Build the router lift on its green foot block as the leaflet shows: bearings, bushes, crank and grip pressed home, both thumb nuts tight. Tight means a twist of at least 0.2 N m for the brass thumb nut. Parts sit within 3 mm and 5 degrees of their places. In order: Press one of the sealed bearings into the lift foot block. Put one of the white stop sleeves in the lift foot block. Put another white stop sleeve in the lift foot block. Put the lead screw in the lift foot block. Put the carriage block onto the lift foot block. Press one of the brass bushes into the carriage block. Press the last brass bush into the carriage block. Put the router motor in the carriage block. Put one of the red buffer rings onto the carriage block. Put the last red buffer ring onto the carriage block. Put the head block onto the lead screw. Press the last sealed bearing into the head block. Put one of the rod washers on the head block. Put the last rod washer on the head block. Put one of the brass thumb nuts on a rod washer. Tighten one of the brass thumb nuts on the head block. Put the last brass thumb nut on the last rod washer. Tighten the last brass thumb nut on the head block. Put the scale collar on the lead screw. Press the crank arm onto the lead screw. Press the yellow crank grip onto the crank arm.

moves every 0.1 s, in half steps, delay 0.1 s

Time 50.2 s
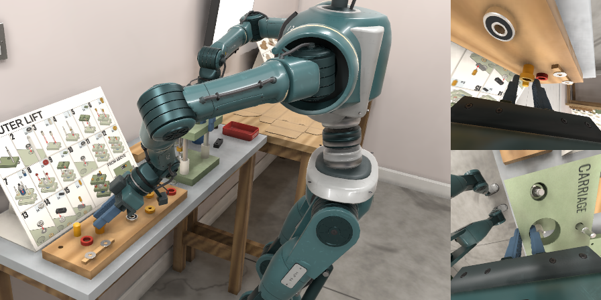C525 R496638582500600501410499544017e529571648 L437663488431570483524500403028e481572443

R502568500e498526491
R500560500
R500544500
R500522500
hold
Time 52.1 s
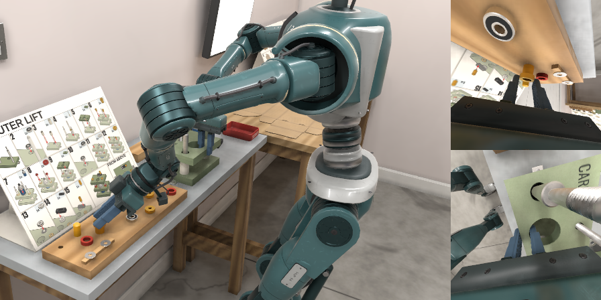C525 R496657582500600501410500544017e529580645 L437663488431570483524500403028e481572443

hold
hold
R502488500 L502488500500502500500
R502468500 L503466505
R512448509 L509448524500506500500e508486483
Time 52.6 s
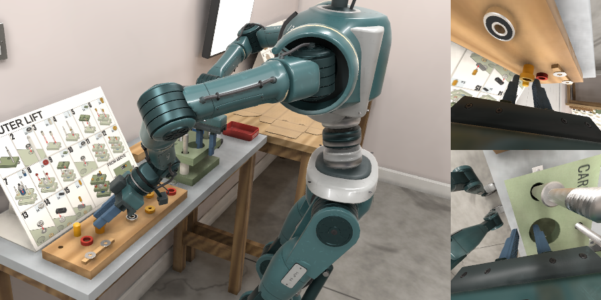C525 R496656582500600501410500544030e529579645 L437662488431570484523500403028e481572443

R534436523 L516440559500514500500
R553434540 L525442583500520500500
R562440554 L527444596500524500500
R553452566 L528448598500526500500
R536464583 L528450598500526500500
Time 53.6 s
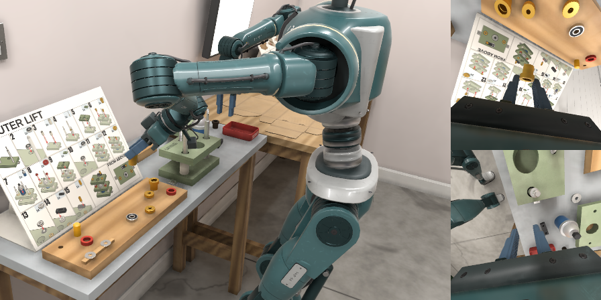C525 R509635614500600500410500544030e562565665 L450635530430570510486500401028e473563459

R478502606 L545460599500528500500
R476502603502500500500 L549462598500528500500
R475504599 L549466596500526500500
R473504599 L551466599500526500500
R476504595 L554470595500528500500
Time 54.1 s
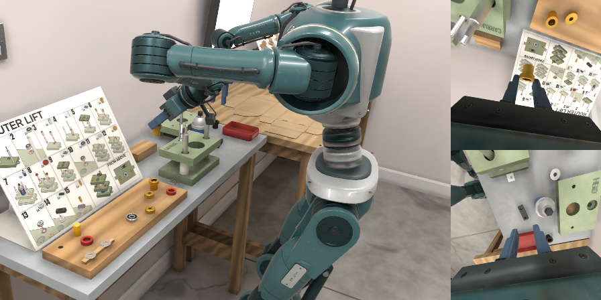C525 R503636642500600501410500544030e572564667 L463624556434570527461500408028e470557478

R479504581 L560474594502528500500
R484502558 L565480591502524500500
R489500534 L569484590500524500500
R495500513 L572488587500524500500
L572490585500522500500
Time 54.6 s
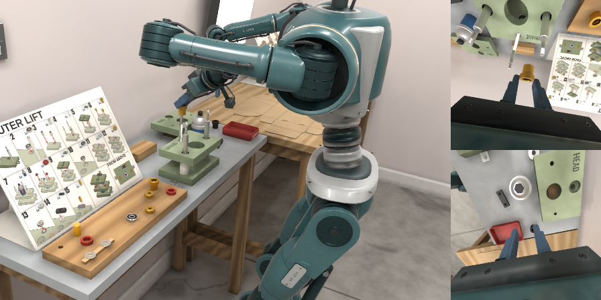C525 R498636660500600501410500544030e571564667 L479618581443570542441500420028e472555498

L575494581500520500500
L562500566500518500500
L540510543502512500500
R500500500 L522512523502506500500
hold
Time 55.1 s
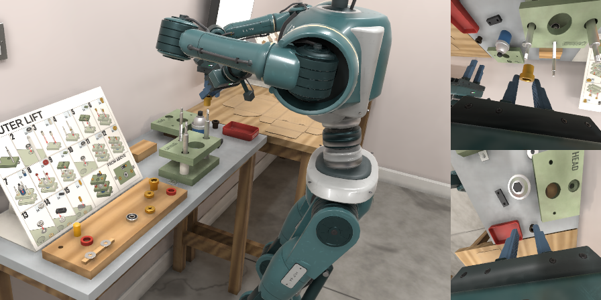C525 R498636661500600501410499544030e571564667 L495617599450570551428500430028e478556515

L502500500500502500500
hold
hold
L500500500
L500502500
L498512502
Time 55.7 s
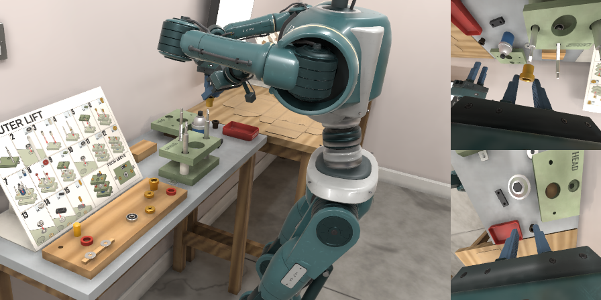C525 R498636661500600501410499544030e571564667 L496618600451570552427500432028e479557516

L496524501
L498536502
L498546502
L500540500
L500528500
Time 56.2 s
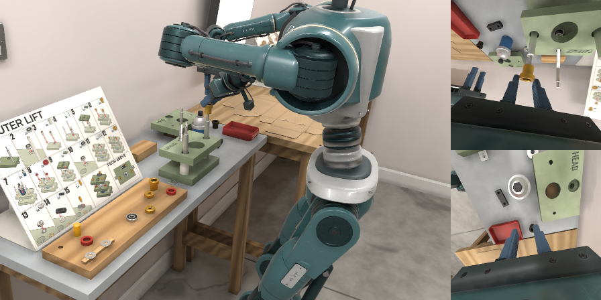C525 R498636661500600501410499544030e571564667 L496626601451570552427500431028e479561517

L500522500
L500524500
L502528500
L500534498
L500548498
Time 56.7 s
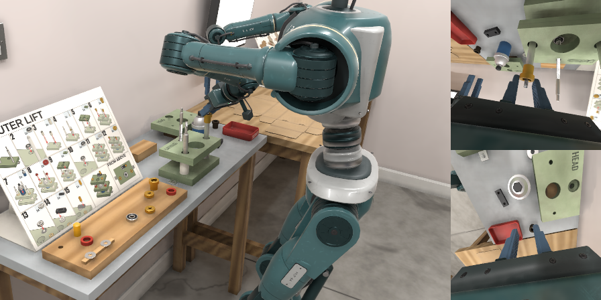C525 R498636661500600501410499544030e571564667 L496633601451570552427500431028e480566518

L500554500
L500546500
L500530498
hold
L500504500
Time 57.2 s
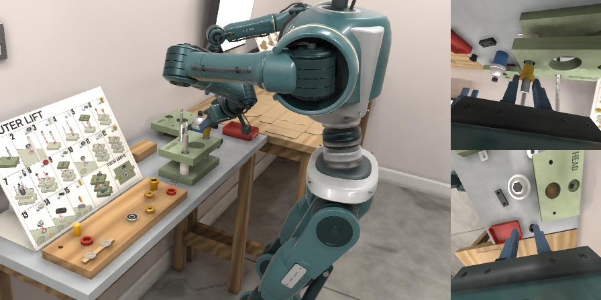C525 R498636661500600501410499544030e571564667 L496644601451570552427500431028e482573519

hold
hold
hold
L500504500
L500508500
L500510500
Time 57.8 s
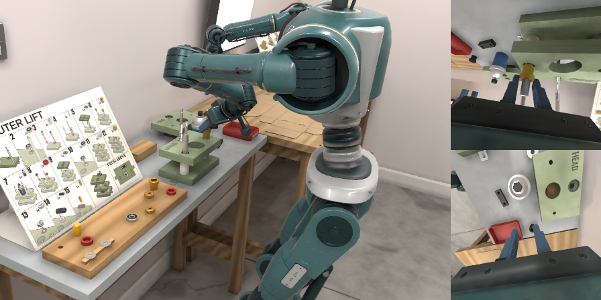C525 R498636661500600501410499544030e571564667 L496646601451570552427500431028e482573519

L500510500
L500510500
L500510500
L500510500
L500510498
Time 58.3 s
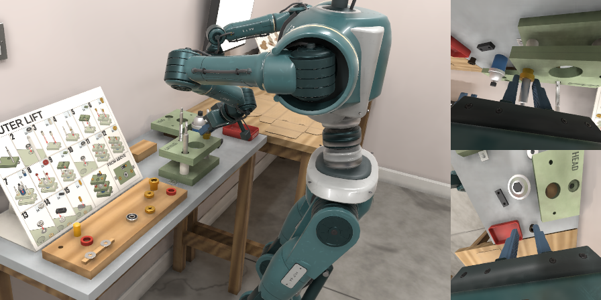C525 R498636661500600501410499544030e571564667 L496648601451570552427500431028e482575520

L500510498
L500510500
L500510500
L500510500
L500512500
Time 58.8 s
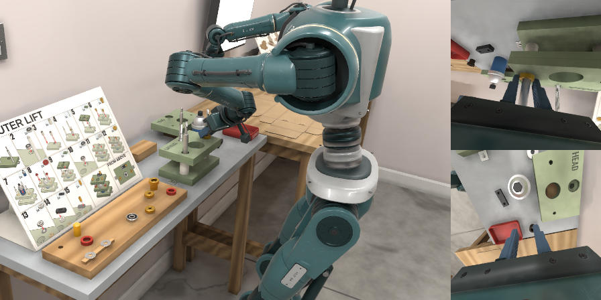C525 R498636661500600501410499544030e571564667 L496651601451570552427500431028e483576520

L500514498
L500516498
L500500500498500500500
L500500500
hold
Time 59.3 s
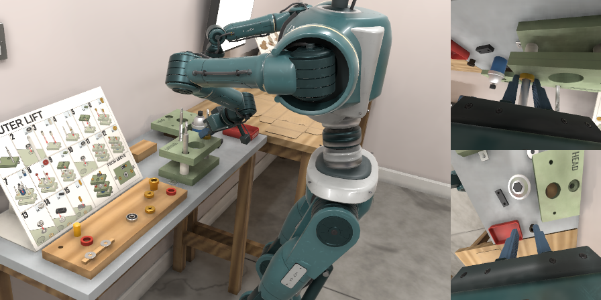C525 R498637661500600501410499544030e571564667 L496651601451569552427500432028e483577520

hold
hold
hold
L500500500498500498514
L500500500498500498511
hold
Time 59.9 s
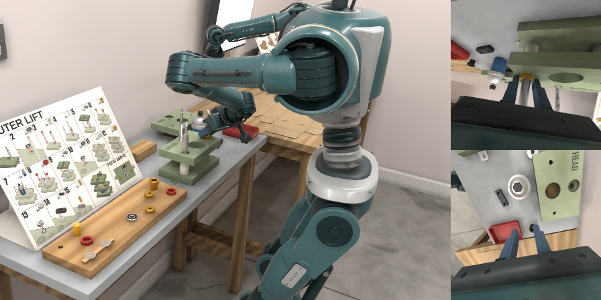C525 R498636661500600501410499544030e571564667 L496651601451570552427500431032e483577520

L500500500
L503498496
L516488483
L526478465500498500500
L525474438500492500500
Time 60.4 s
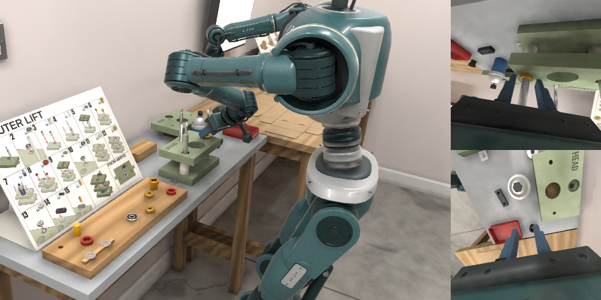C525 R498636661500600501410499544030e571564667 L498649598451570552427500431039e482576519

L514476415500486500500
L494488401500480500500
L475498395498476500500
L459502395498474500500
L445502401500474500500
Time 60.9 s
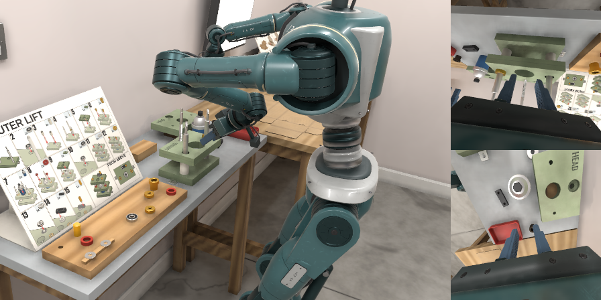C525 R498636661500600501410499544030e571564667 L497645574444571543439500421039e477574509

L431504408500472500500
L424506417498474500500
L418514425498476500500
L414522433500476500500
L413532445500478500500
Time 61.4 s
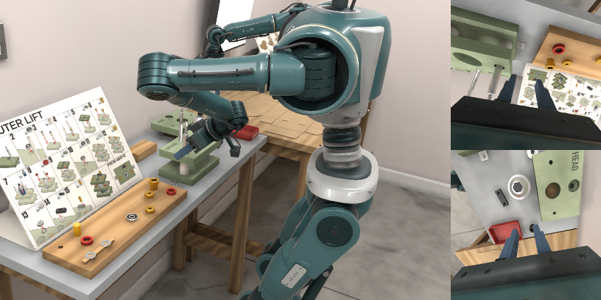C525 R498636661500600501410499544030e571564667 L478647552436571529459500409039e471570489

L421536457498482500500
L441532471498486500500
L461522484500492500500
L481512494500496500500
hold
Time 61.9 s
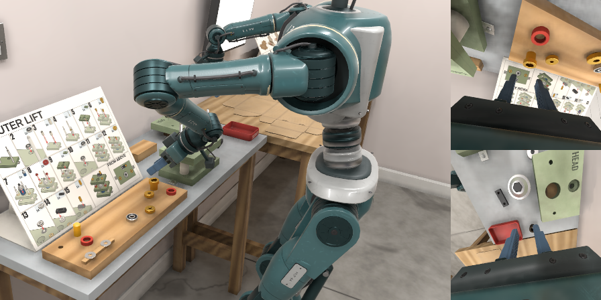C525 R498636661500600501410499544030e571564667 L462655544433571520471500404039e471571479

L500500500
hold
L500502500
L500514500502500500500
L502526500
L502528500502500500500e503512517
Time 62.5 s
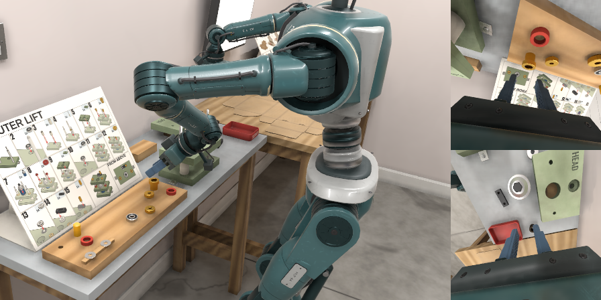C525 R498636661500600501410499544030e571564667 L462657543433571520472500404039e471572479

L500522502e499496524
L500518500e499492524
L498516500e500494520
Le500496510
hold
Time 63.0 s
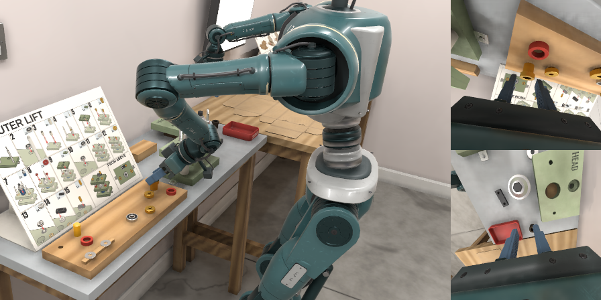C525 R498636661500600501410499544030e571564667 L462663544432571520472501404039e471573484

L500500498500500502461
hold
L502502500500500500500
hold
hold
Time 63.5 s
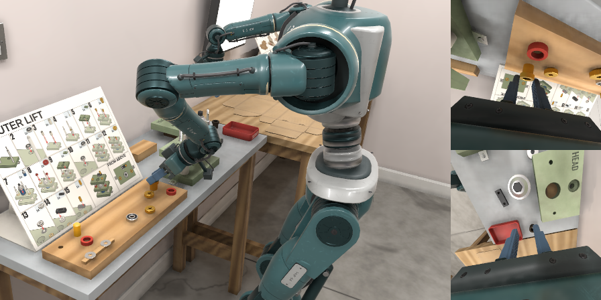C525 R498636661500600501410499544030e571564667 L462663543432570520472500404026e471573484

hold
L502480502
L503456505500502498500
L508428512500506500500
L517412524500512500500
L522404533500516500500
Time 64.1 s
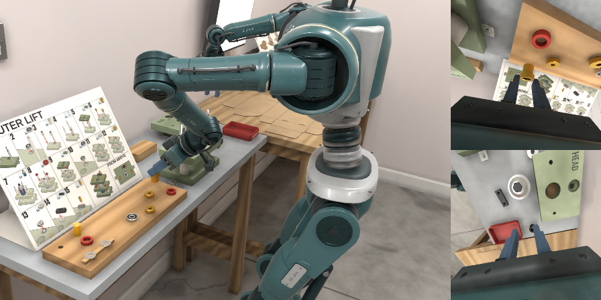C525 R498636661500600501410499544030e571564667 L463654545433571522470501405026e470567483

L525404536500518502500
L525406536500518502500
L527404538500518500500e509424504
L532410543500518500500e512428511
L538420551500518500500e514440521
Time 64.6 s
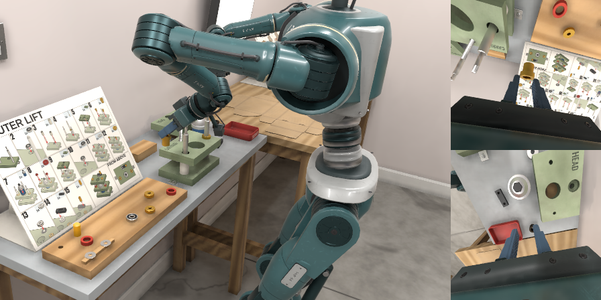C525 R498636661500600501410499544030e571564667 L469628554437570532454500411026e471548483

L544444562502518500500e512462539
L549470570502518500500
L539494555500514500500
L524510534
L509510514
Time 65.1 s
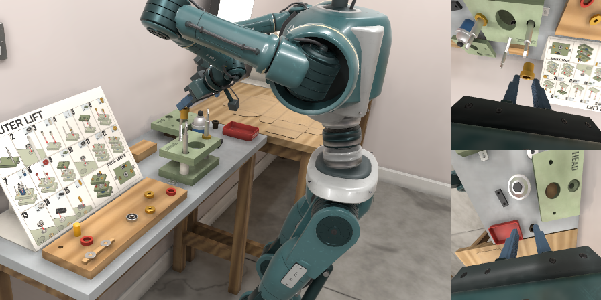C525 R498636661500600501410499544030e571564667 L480616569443570542441500419026e474539493

L503504505502502500500
hold
L498500498500500500500
L498502500
L498514500
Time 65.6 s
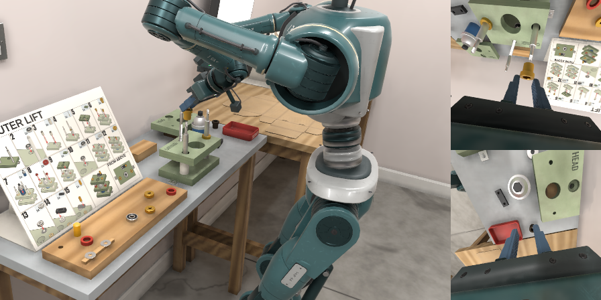C525 R498636661500600501410499544030e571564667 L482617571443570543440501420026e474541495

L498528498
L498540498
L500544500
L500536500
L500524500
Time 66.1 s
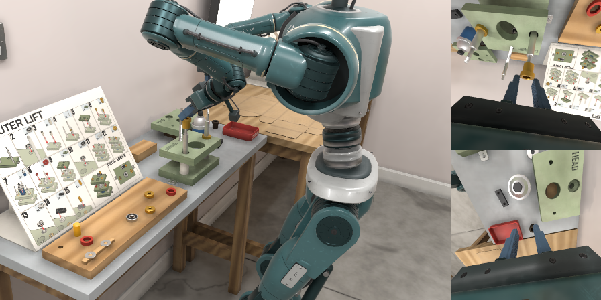C525 R498636661500600501410499544030e571564667 L481625570443570543440501420026e473546497

L500520498
L502522498
L500528500
L500540498
L500548498
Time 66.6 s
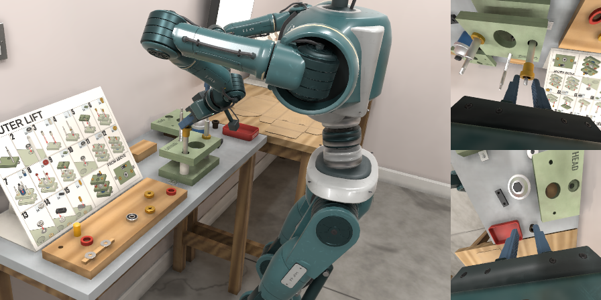C525 R498636661500600501410499544030e571564667 L481632571443570543440501420026e473552499

L500554498
L500546498
L501530496
L501514496
hold
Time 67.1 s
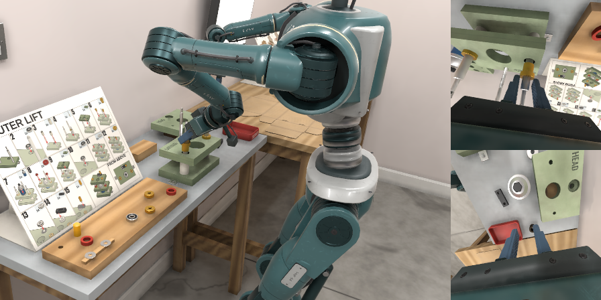C525 R498636661500600501410499544030e571564667 L481643571443570543440501420026e473560501

L501502496498500500500
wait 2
L501506496
L500510498
L500512498
L500510498
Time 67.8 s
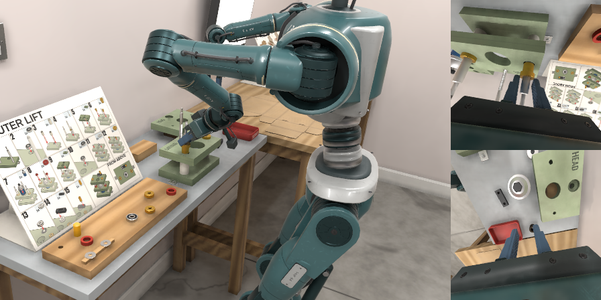C525 R498637661500600501410499544030e571564667 L481645571443570543440501420026e473562501

L498510498
L498512498
L498512498
L498510498
L498510498
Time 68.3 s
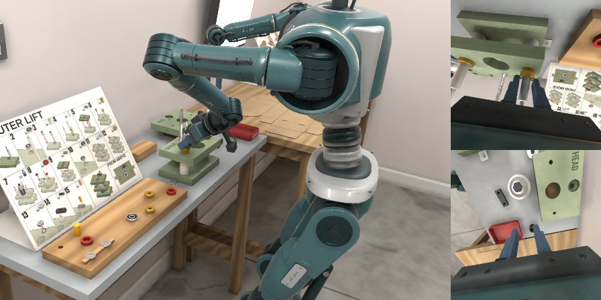C525 R498636661500600501410499544030e571564667 L481648571443570543440501420026e473564502

L498510498
L498510498
L498510498
L498514498
L498516498
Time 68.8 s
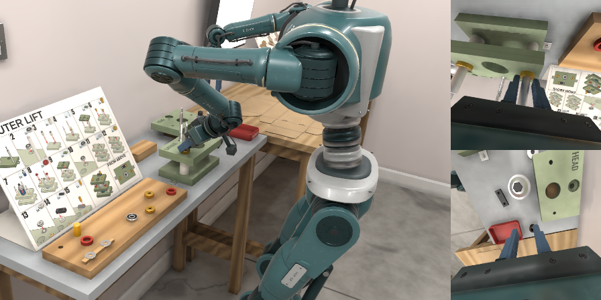C525 R498636661500600501410499544030e571564667 L481649571443570543440501420026e473565502

L498500500500500500500
L498500498498500498500
hold
hold
hold
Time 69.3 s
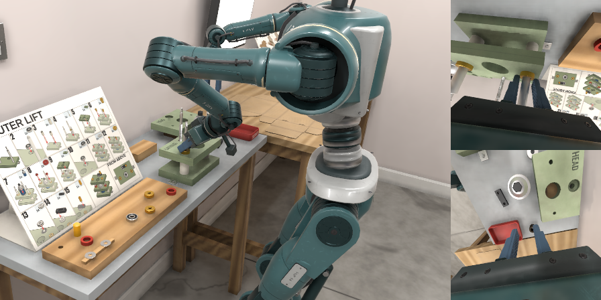C525 R498637661500600501410499544030e571564667 L481650571443570544440501420026e473565502

hold
L498500498500500500514
L498500498498500500513
hold
hold
L502500500
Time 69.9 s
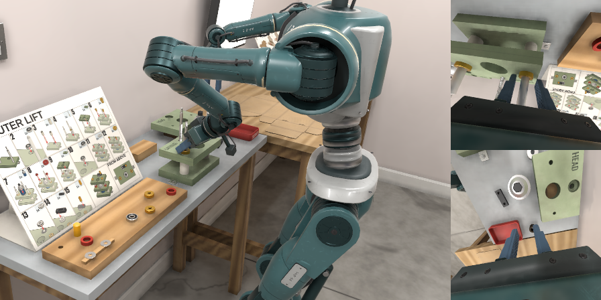C525 R498636660500600501410499544030e571564667 L481650570443570543440500420039e473565502

R496502491500494500500 L512492490
R488506477500486500500 L527480479
R482510461500478500500 L534460464
R476514450500470500500 L533440452
R471516443498466500500 L505440438
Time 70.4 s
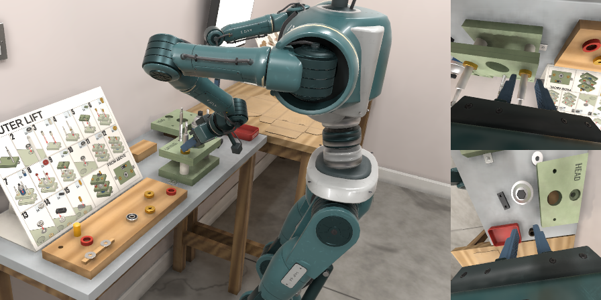C525 R496638656500600501407499536030e568564667 L486645566443570543440500420039e473563500

R471516443498466500500 L466452428
R477512454500472500500 L441466420500498500500e493452388
R484508468500480500500 L436472417e501480357
R494504482500490500500 L449482432500500500500e512538343
Re496502499 L467492452500500498500e529600341
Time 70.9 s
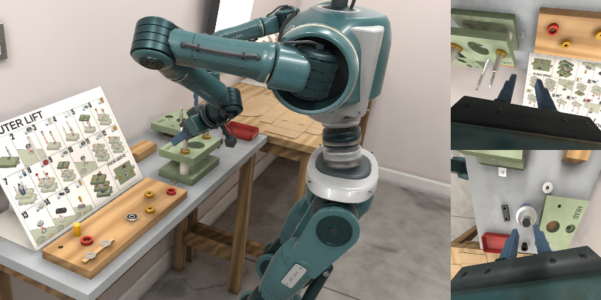C525 R489641644500600500400500509030e559566665 L478633547443570543440501420039e471551475

L476498460e551632355
L476498460e567626377
R500500500 L474498458e578608402
L468504438500500502500e579558406
L461508414
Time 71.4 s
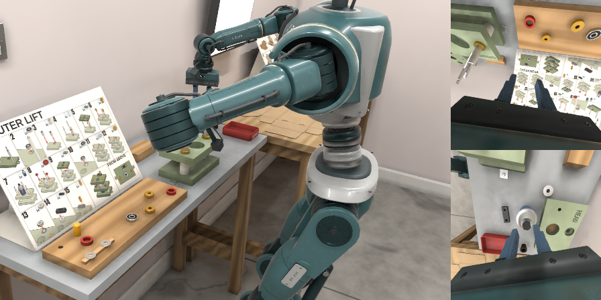C525 R489641643500600500400500508030e558567664 L470631535444571543440501420039e484580440

L461512404
L467516405
L475516423
L482510447
L489506473
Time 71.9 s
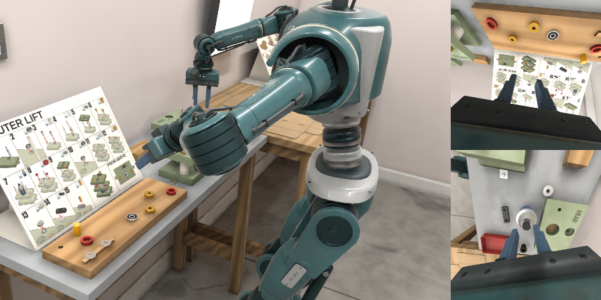C525 R489641642500600500400500508030e558567664 L461634512443570543440501420039e503574418

L496502489
hold
hold
R498514502
R498526502
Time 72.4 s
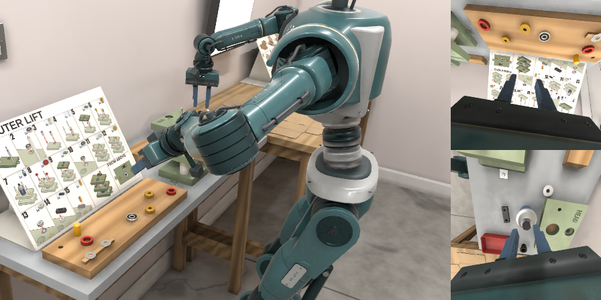C525 R489641643500600500400500508030e558567664 L460635509443570543440501420039e506572416

R498530502498502500500
R498526500
R500522500
R500516500
R500510500
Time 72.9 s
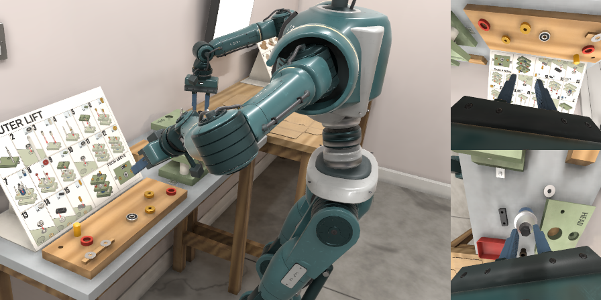C525 R489648643500600500400500509030e557569664 L460635509443570543440501420039e506572416

hold
hold
R500500500500500500470
hold
hold
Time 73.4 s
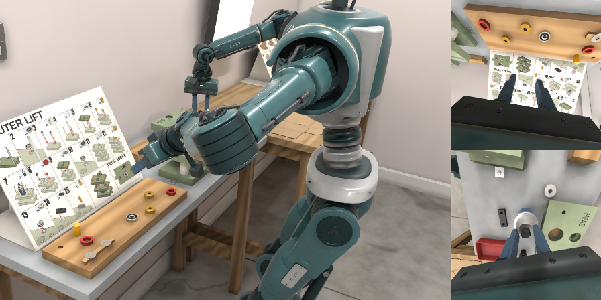C525 R489649643500600500400500509025e557570663 L460635509443570543440501420039e506572416

hold
hold
hold
hold
hold
R502476498
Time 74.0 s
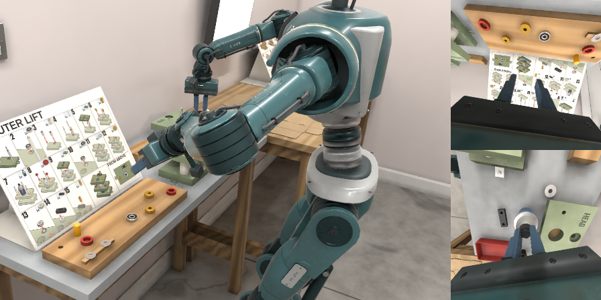C525 R489649643500600500400500509017e557570663 L460635509443570543440501420039e506572416

R508454491500498500500e513474507
R527440467500492502500
R552440439500488500500
R566450428500486500500
R569456427500484500500
